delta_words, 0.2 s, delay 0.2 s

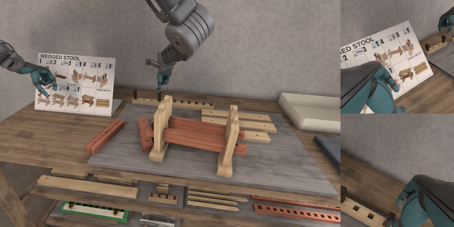R -40 419 950, -16 99 2, 13 0 99, 22, tips 15 22 124, 15 73 125, 6 43 75, -10 40 66. L -506 362 754, 27 96 -7, -26 1 -97, 22, tips 16 -21 124, 15 -72 125, 7 -43 74, -10 -40 66. Base. Camera 544, 2 52 85, 100 -4 0

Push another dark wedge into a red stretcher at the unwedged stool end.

R down 32 away 1 tipaway 1 cw 1 open 1t500499500i500500500m500500499r500500500 L right 0 close 1t500500500i500500500m500500499r500500500 B500500500
